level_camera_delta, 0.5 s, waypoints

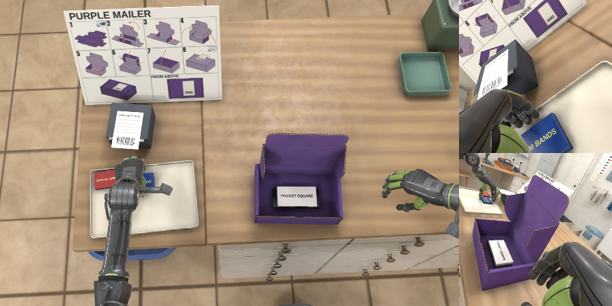R 417 1213 355, -35 94 -4, -70 -23 67, 32, tips 15 24 124, 21 70 125, 4 70 125, -13 71 122, -27 73 110. L -247 1364 456, 0 100 1, 10 1 -99, 62, tips 15 -8 125, 21 -86 126, 4 -84 126, -12 -86 122, -27 -88 109. Base. Camera 2286, 0 93 37, 100 0 0

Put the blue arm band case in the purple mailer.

R501500500500500500501t500500500i500500500m500501500r500500500l500500500 L500506498500500500499t500500500i500500500m500499500r500500500l500500500 B500500500
